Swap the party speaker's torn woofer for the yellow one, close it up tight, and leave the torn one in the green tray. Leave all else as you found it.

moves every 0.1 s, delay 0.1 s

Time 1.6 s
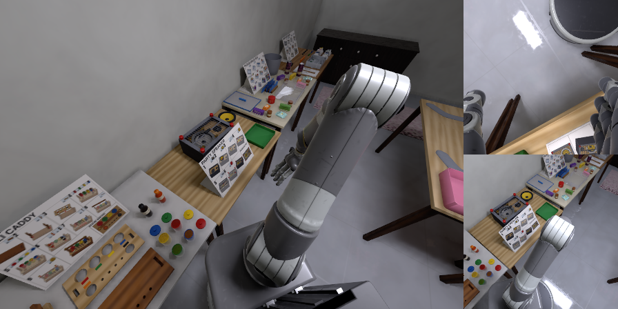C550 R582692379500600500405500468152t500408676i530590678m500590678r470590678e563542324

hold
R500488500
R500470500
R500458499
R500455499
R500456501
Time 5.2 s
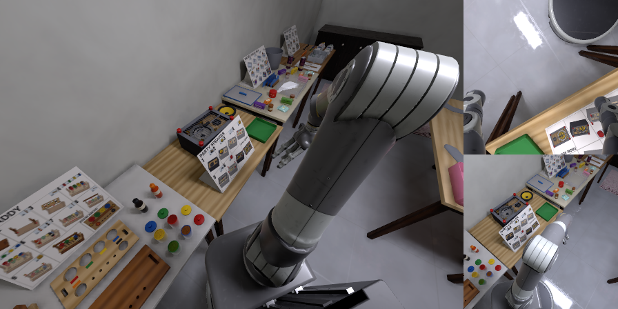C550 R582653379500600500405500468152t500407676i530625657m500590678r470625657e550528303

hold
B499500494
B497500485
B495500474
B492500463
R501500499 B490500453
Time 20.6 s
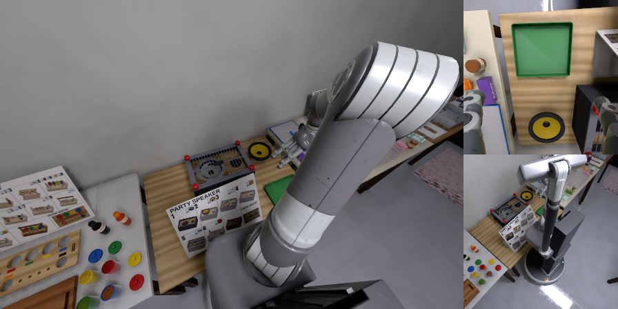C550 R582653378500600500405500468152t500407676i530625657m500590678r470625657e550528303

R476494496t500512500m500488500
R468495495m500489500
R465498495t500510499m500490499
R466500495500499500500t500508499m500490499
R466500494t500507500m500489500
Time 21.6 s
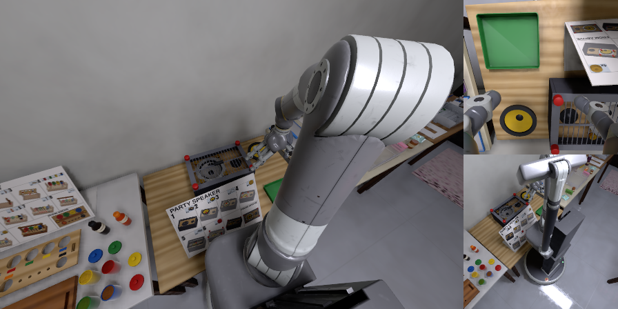C550 R548651373501600500405501468103t500431676i530625657m500557678r470625657e537524295

R466500495t500509500m500488500
R466500495t500509500m500488500
R465500494t500510500m500488500
R464500494t500510500m500488500
R465500495500499500500t500510500m500495500
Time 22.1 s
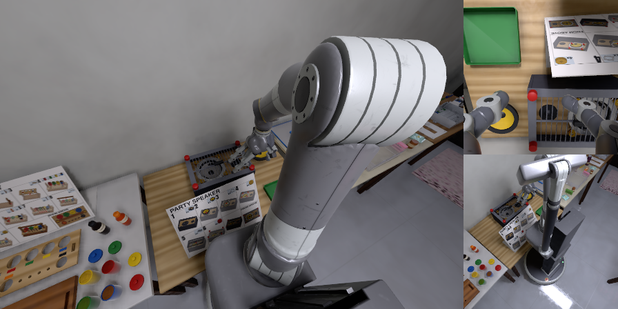C550 R529651371500600500406500467073t500443676i530625657m500539678r470625657e532523292

R465500495t500511500m500495500
R465500495t500512500m500497500
R465500495t500512500m500497500
R466500495t500512500
R466500495500499501500t500509498i500498502m500485496r500498502
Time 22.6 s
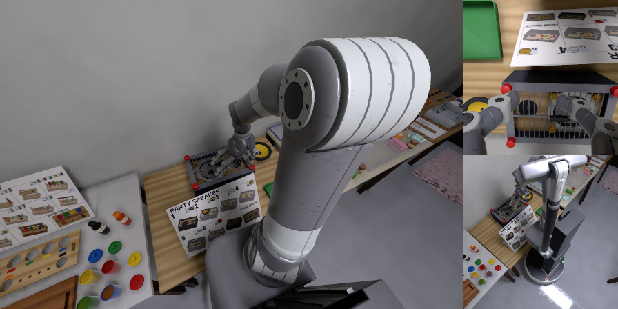C550 R509652368501600500406501466050t500459676i530625657m500532678r470625657e529522292

R465500494t500503500i500501500m500499500r500501500
R465500494t500508498i500499501m500491498r500499501
R465500495t500501501i500500499m500507502r500500499
R465500495
R465500495i500504496r500504496
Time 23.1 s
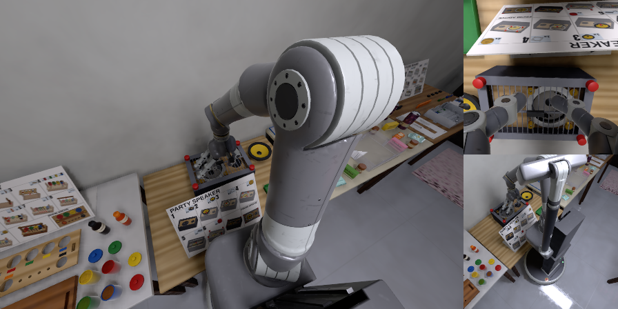C550 R490652365500600500406500466037t500467675i530621660m500527677r470621660e526523294

R465500494500499501500i500505496r500505496
R465500494
R465501495
R465503495i500501499r500501499e495505518
R466506495500499500500e494507520
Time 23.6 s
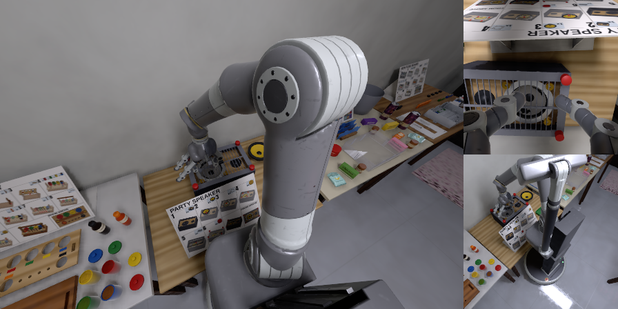C550 R470652362500600500406500465042t500466676i530625657m500531678r470625657e523525300

R467510495
R469515495
R473519496
R480522497
R487523498
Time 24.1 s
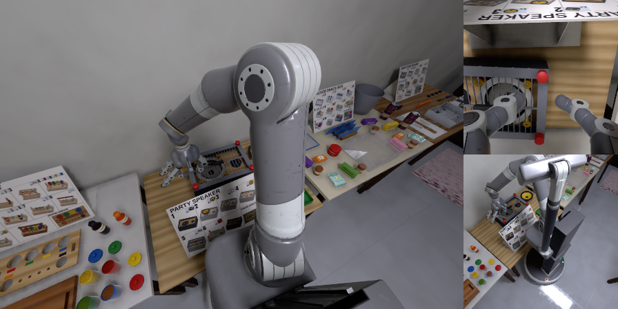C550 R454660360501600499407501464042t500466676i530625657m500531678r470625657e517530313

R493522498
R497519499
R499511500
hold
hold
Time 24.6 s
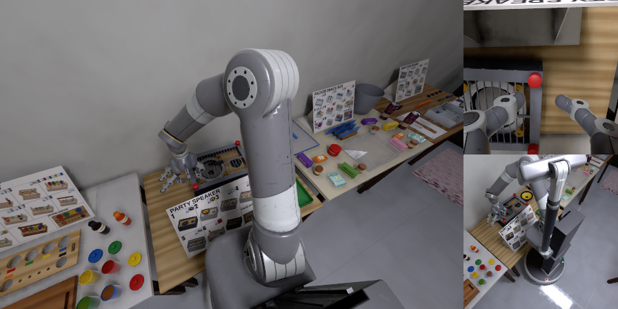C550 R451669359500600499407500464042t500466676i530625657m500531678r470625657e513534320

hold
R504515501
R507530501
R507535501
R505532500501500501500
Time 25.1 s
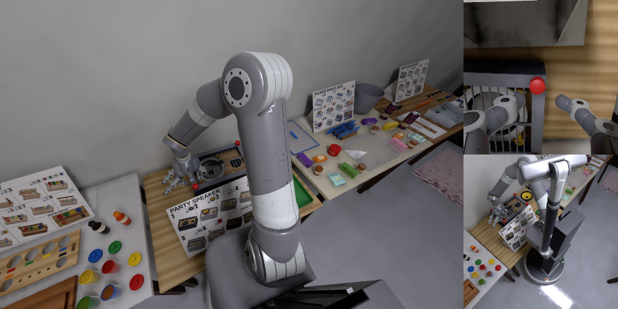C550 R453677359500600499407500464042t500466676i530625657m500531678r470625657e512536324

R503525500
R501517500
R500509500
hold
hold
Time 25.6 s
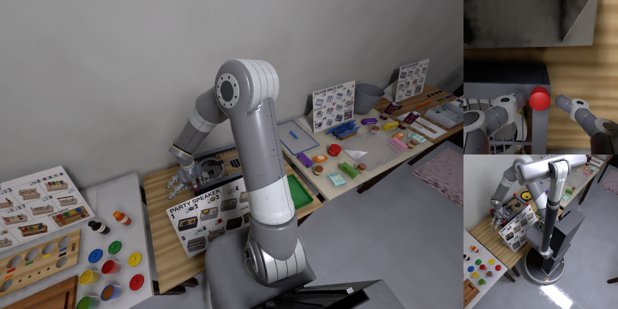C550 R454688360500600500407500464042t500466676i530625657m500531678r470625657e508541330

hold
Rt500505500m500496500
Rt500506500m500495500
Rt500506500m500495500
Rt500506500m500495500
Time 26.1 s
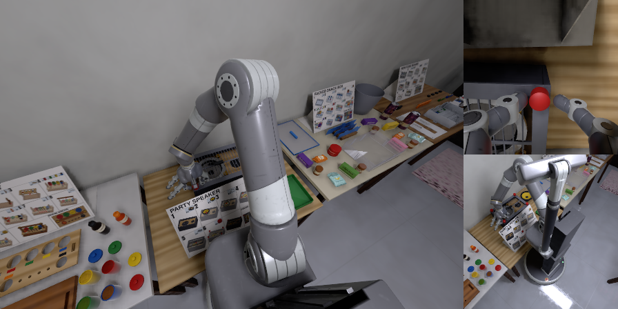C550 R454688360500600500407500464035t500470676i530625657m500528678r470625657e508541330

Rt500506500m500495500
Rt500501500m500495500
Rm500495500
Rt500509497i500499501m500489496r500499501
Rt500525490i500496504m500468485r500496504
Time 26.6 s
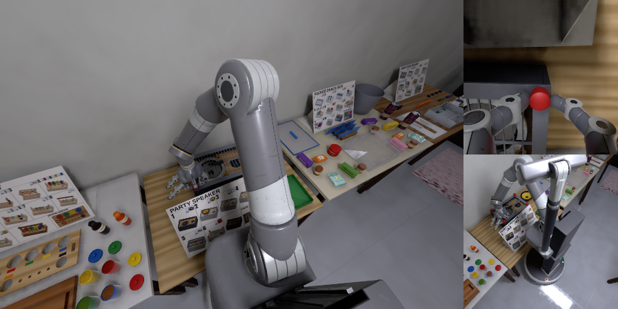C550 R454688360499600500407500464027t500472677i530625657m500522679r470625657e508541330

Rt500538481i500493506m500451469r500493506
Rt500540479i500491507m500447465r500491507
Ri500491507m500447465r500491507
Ri500494504r500494504
R500497499i500497502r500497502
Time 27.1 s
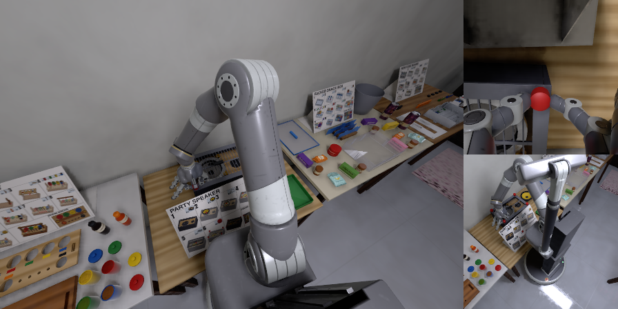C550 R454688360499600500407500464022t500475675i530610669m500521677r470610669e508541330

R500495499
R499494500
R500495500t500535483i500502499m500451469r500502499
Rt500531486m500455474
Rt500527489i500501499m500461480r500501499
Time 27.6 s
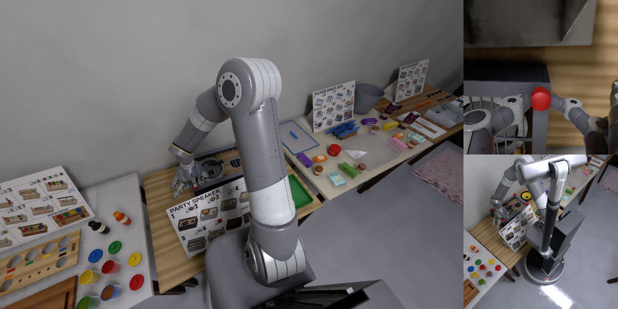C550 R454686360499600501407500464022t500476675i530606672m500521677r470606672e509540329

Rt500521492i500498501m500468485r500498501
Rt500518493i500499501m500473488r500499501
Rt500517494i500497501m500476490r500497501
R500498500t500513496i500498501m500480493r500498501
R500496500t500511497m500484494
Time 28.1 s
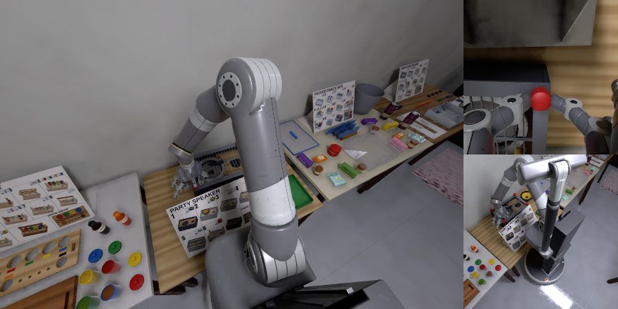C550 R454686360500600500407500464024t500475675i530603673m500522678r470603673e509540329

R500493500t500509497i500497501m500486495r500497501
R500489499t500508498i500497501m500488496r500497501
R499476497500501500500t500507498i500497501m500489496r500497501
R499462494500503500500i500496502m500490497r500496502
R497455485500507500500i500495502r500495502
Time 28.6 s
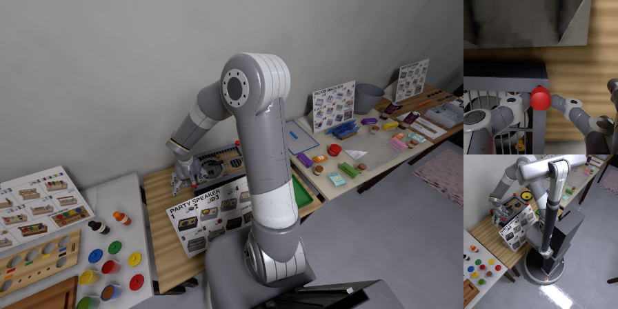C550 R454677359499600501406500465025t500475676i530600674m500523678r470600674e511537324

R495456474499511500500m500488496
R491463464499516500500t500508498i500497501m500487496r500497501
R490472455499520499500t500509497m500486495
R489481450499523499500t500510497m500484494
R488489448499524500500t500511497m500483494
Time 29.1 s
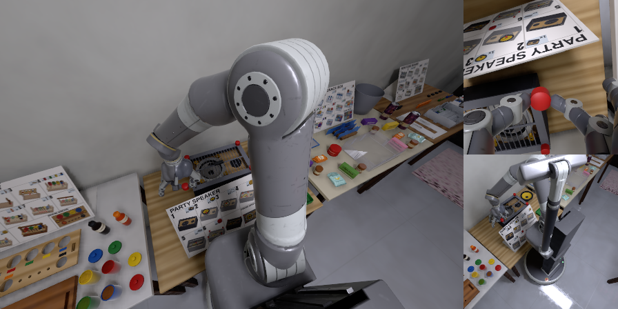C550 R449657341499600501400500493025t500475676i530594676m500523678r470594676e515526302

R488495447499524500500m500484494
R487498447499524500500
R487502447499524500500
R488505447499524500500
R488509448499524501500
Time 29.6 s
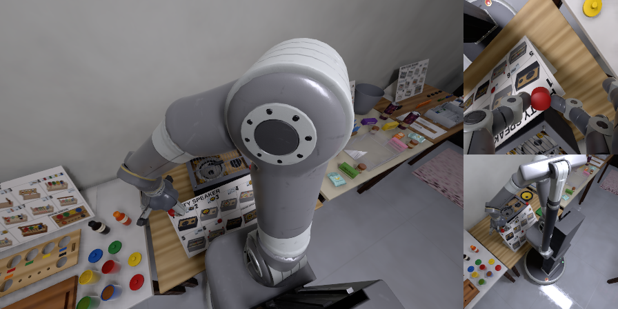C550 R442656311500600501408500539024t500475676i530594676m500523678r470594676e514523288

R488514449499523501500
R489520453499522500500
R489526457499520500500
R491535464499517501500
R493543471499513501500
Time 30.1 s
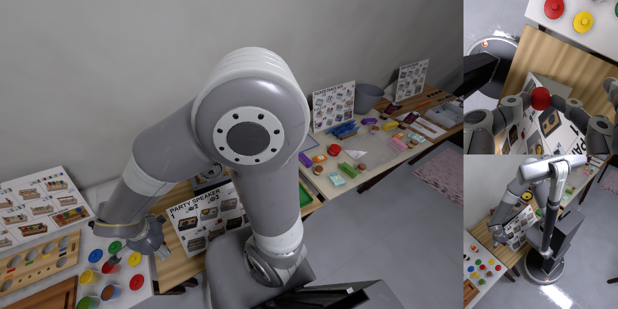C550 R436667286500600501431500573024t500475676i530594676m500523678r470594676e505525289

R496549481499509501500
R497552490500505501500
R499554496500502501500
R500554500
R500554501
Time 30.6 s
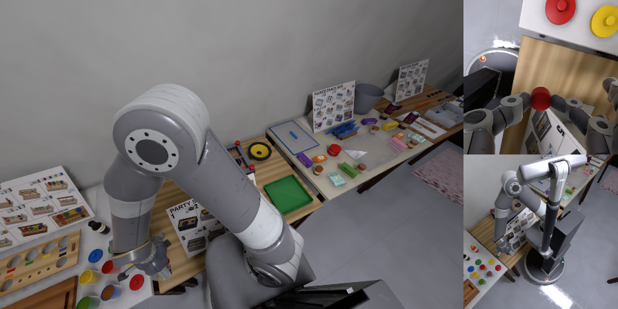C550 R434695278501600500440500580024t500475676i530594676m500523678r470594676e479537295

R500554501
R500549502
R500542503
R500533502
R499524502
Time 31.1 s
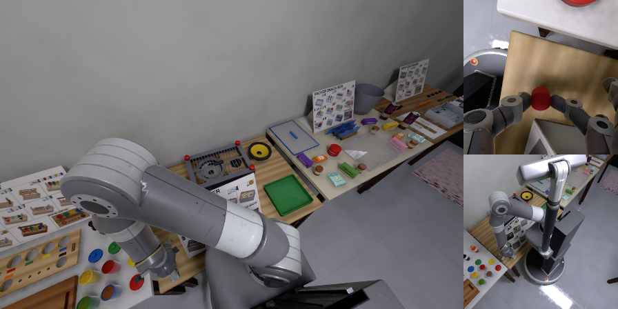C550 R434722278501600500440501580024t500475676i530594676m500523678r470594676e455555288

R500513502
R500504501
Rt500508497m500486495
Rt500505498m500491497
Rt500504499i500501500m500494498r500501500
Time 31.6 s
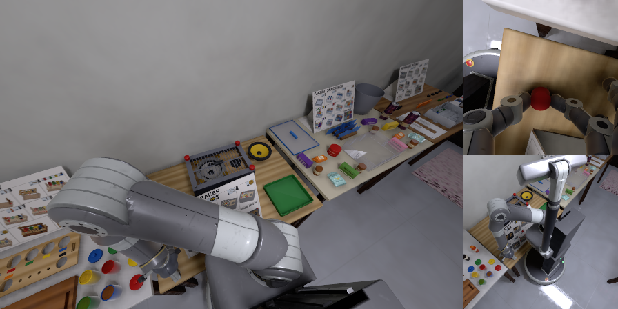C550 R434727278500600500440500580025t500475676i530594676m500523678r470594676e450560283

R500501501t500502500m500498500
Rt500499500i500499500m500501500r500499500
R500501500t500499500i500499500m500501500r500499500
Rt500497500m500503500
Rt500496500m500504500
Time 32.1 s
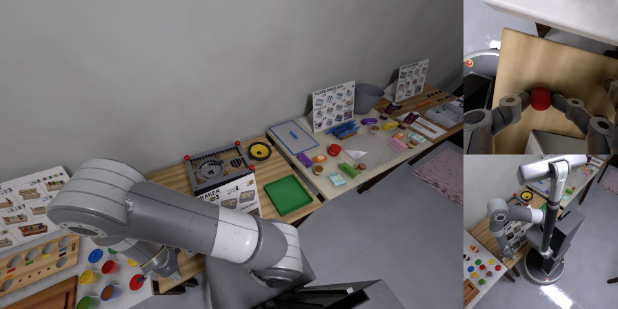C550 R434727278500600500440499580029t500473676i530594676m500525678r470594676e450560282

R500498500t500493500i500514493m500507500r500514493
R500485500i500520489r500520489
R500470500i500520488r500520488e522476521
R501457500i500516489m500501500r500516489e533468529
R501450500i500511491r500511491
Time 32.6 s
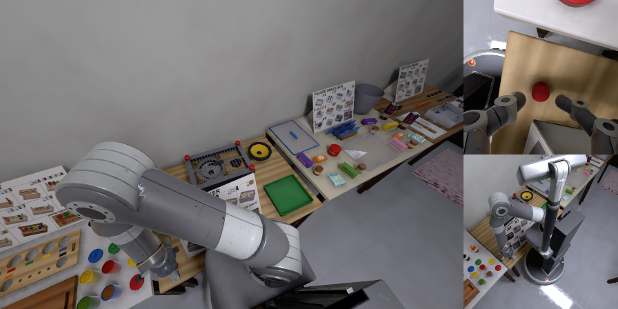C550 R434718278499600501441499580042t500466676i530614665m500532678r470614665e455555286

R500448500i500507494r500507494
R500448500i500504496r500504496
R500448502t500501500
R497448505499499499500
R492450512499498499500
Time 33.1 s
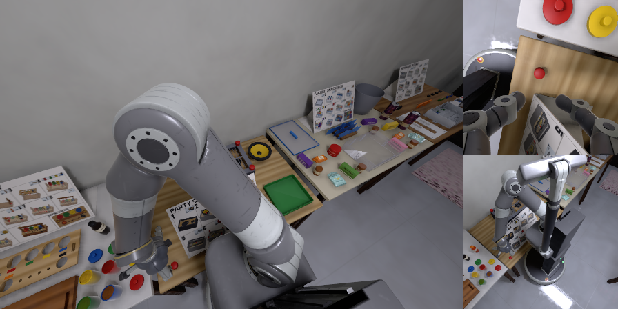C550 R434689279499600501440498580043t500466676i530624657m500532678r470624657e479537295

R487455520499496499500i500501500r500501500
R482464529499495499500
R477472538500494499500
R476481544500493499500
R477489547500492499500
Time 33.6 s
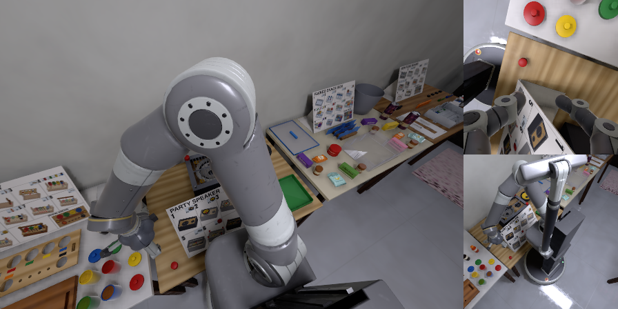C550 R425669294499600501433499574042t500466676i530625657m500532678r470625657e495530298

R479495549500491500500
R481499550500491500500e494514529
R484502551500492500500
R487504551501492500500
R490504551501491500500
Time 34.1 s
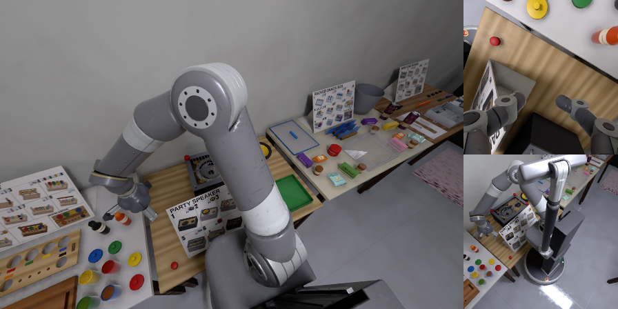C550 R415667321500600500422500562042t500466676i530625657m500532678r470625657e493536313

R493504552501491501500
R497505553501491501500
R500505553500491500500
R503504553500491500500
R505504552501491500500
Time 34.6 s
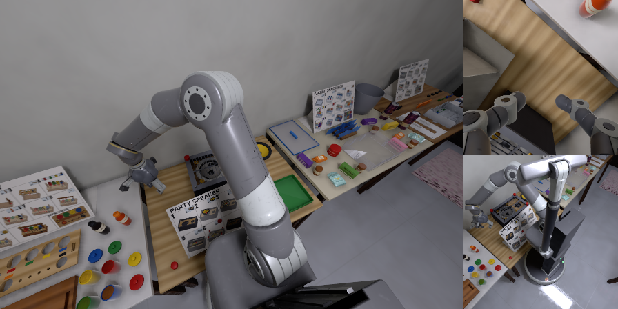C550 R413670350500600500412500547042t500466676i530625657m500532678r470625657e492545327

R509505551501492501500e508515523
R512505551501492501500e510516524
R516505552501491500500
R518504550500491500500
R520504548500492500500
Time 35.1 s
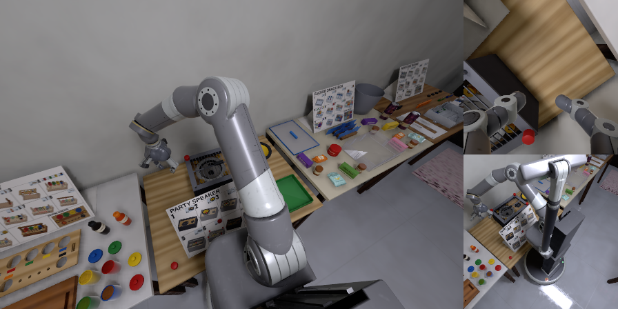C550 R419673379500600500405500531042t500466676i530625657m500532678r470625657e496554339

R523505547501492500500
R524505545501493500500
R524505542501493500500
R520510534501494500500
R515515524500496500500
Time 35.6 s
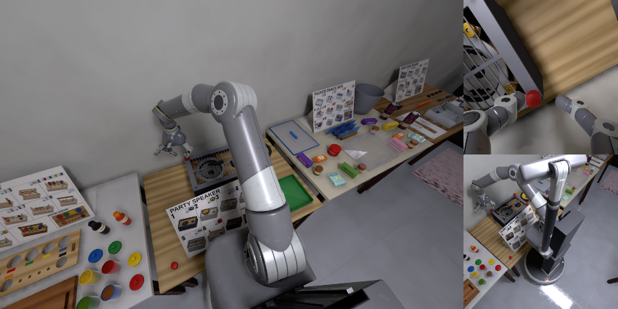C550 R432675403500600500401500517042t500466676i530625657m500532678r470625657e502561349

R508511512
hold
hold
hold
R500509500
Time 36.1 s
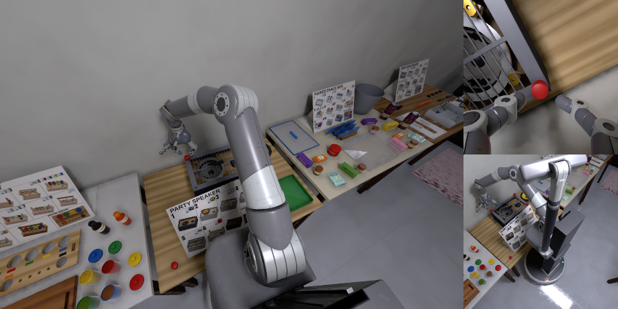C550 R435679408500600500401500515042t500466676i530625657m500532678r470625657e503565352

R500518500501500500500
R500519500
R500514499
R500509499
R500505500
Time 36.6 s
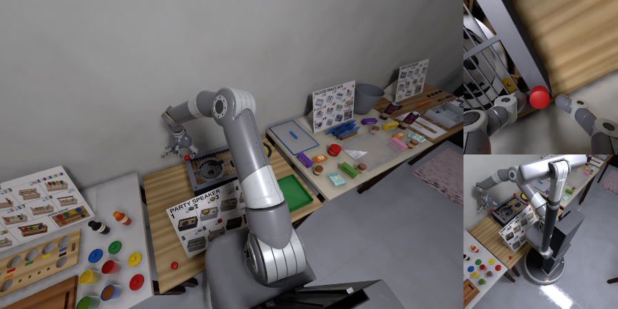C550 R435687408500600501401500515042t500466676i530625657m500532678r470625657e502568353

R500502500
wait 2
R500500500
Rt500505500m500495500
Rt500506500m500494500
Rt500506500m500494500
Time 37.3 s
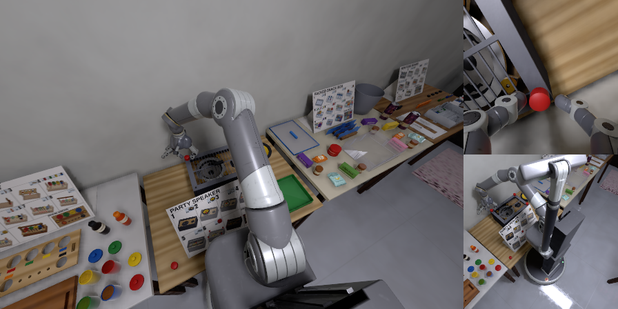C550 R435688408500600501401500515038t500469676i530625657m500529678r470625657e502569354

Rt500506500m500494500
Rt500506500m500494500
Rt500501500m500494500
Rt500502499m500498499
Rt500517494i500498502m500477491r500498502
Rt500532486i500494505m500458477r500494505
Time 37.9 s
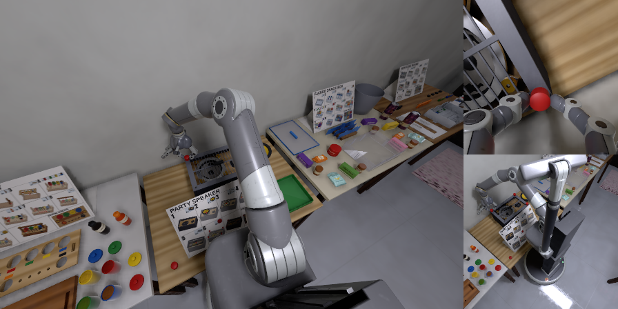C550 R435688408500600501401500515026t500473677i530625657m500523679r470625657e502569354

Rt500541478i500492507m500446464r500492507
Ri500493506r500493506
Ri500492506m500446464r500492506
Ri500491506r500491506
R499496500i500493505r500493505
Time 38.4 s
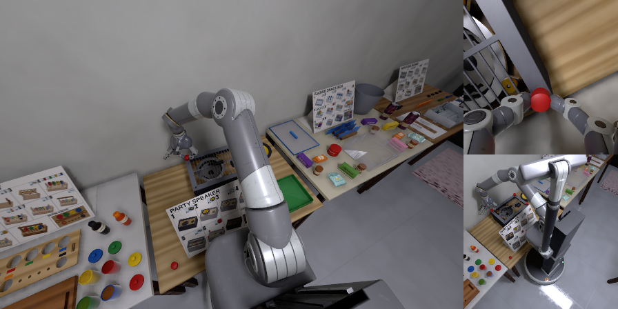C550 R435688408500600501401500515021t500476675i530616665m500521678r470616665e502569354

R499494500i500492505r500492505
R500494500t500538480i500492505r500492505
R500495500i500495503m500445463r500495503
Rt500537481i500496502r500496502
hold
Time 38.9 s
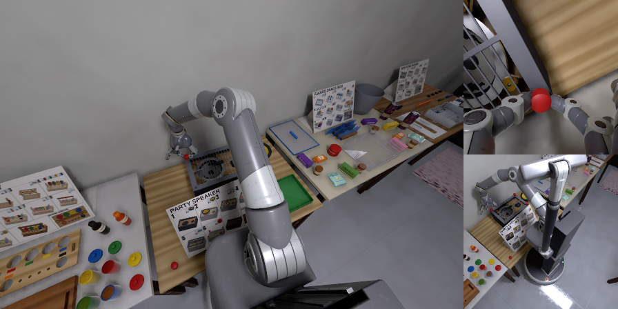C550 R435686408500600501401500515021t500477675i530604673m500521678r470604673e502568353

hold
R500498500t500535482i500497501m500448466r500497501
R500496500t500530486i500496502m500454473r500496502
R500493500t500525489i500495502m500460479r500495502
R499491498500501500500t500520493i500494502m500468485r500494502
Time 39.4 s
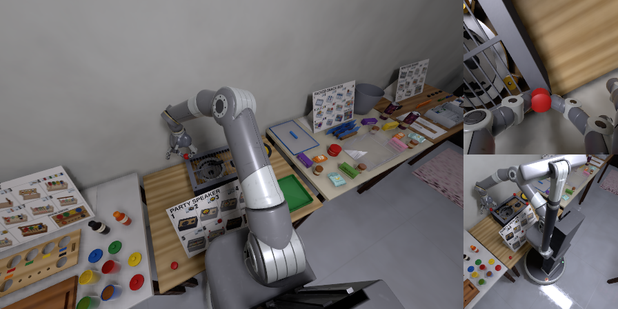C550 R435685408500600501401500515021t500477675i530598675m500521678r470598675e502568353

R492489490499503500500t500516495m500474489e498495496
R483490479499506500500t500514496m500477491e493493493
R476498468500509499500t500513496m500479492e486493490
R472507460500511499500t500513496i500501500m500480492r500501500
R472512456500512500500t500512496m500481493
